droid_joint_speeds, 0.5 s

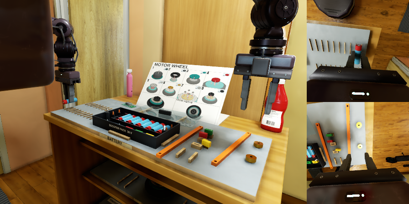R joints 132 57 -138 102 -74 18 128, 474 -350 157, 0 0 -100, 0 -100 0, 40. L joints 110 72 -124 112 -74 0 -50, 409 351 64, 0 0 -100, -3 100 0, 17. Torso joints 798. Base. Camera -25 -410 280, 78 57 -26, 59 -80 3

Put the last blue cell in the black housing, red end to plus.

[0.00, 0.00, 0.00, 0.00, 0.00, 0.00, 0.00, 0.63, 0.16, -0.31, 0.08, 0.11, -0.10, 0.21, 1.81, 1.00, 0.001, 0.000, 0.000, 0.000]
